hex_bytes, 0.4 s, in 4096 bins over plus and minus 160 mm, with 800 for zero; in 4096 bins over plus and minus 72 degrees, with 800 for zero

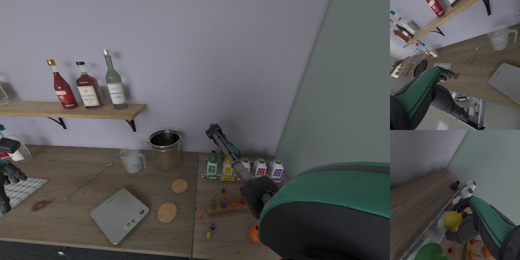R 190 517 594, 0 100 -1, 99 0 13, 51, tips 16 14 125, 25 79 126, 6 79 125, -10 42 56, -22 41 51. L -500 335 251, 0 100 0, 58 0 -81, 96, tips 15 12 123, 21 -106 124, 4 -106 125, -13 -107 122, -28 -104 102. Base. Head -36 29. Camera 656, 0 49 87, 100 0 0

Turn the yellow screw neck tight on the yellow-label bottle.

7FD7FB8057F87F94BC5DE7F27D08017F58478008008418008047E186A8057E7856800800800800800800000800800800800800800800800800800800800800800800800800800800800
